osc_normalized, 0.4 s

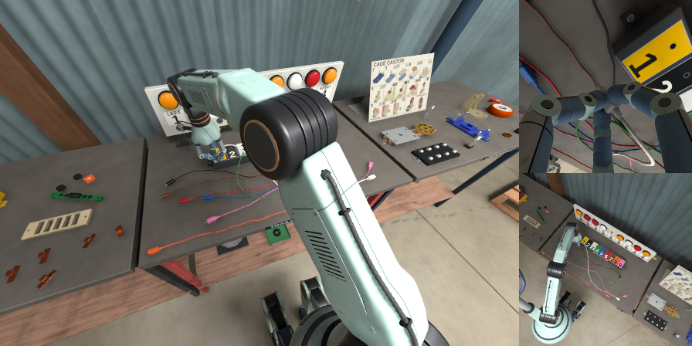R 554 189 100, 0 -9 -100, 39 -92 8, 5, tips 0 -7 143, 12 4 144, -11 2 144. Base. Head -18 50. Camera 55 186 567, 61 -20 -76, -31 -95 0

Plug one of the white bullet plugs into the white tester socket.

[0.389, -0.371, -0.002, -0.558, -0.243, -0.127, 0.80, 0.000, 0.000, 0.000, 0.000, 0.000, 0.000, 0.000, 0.000, 0.000, 0.000, 0.000, 0.000, 0.000, 0.000]
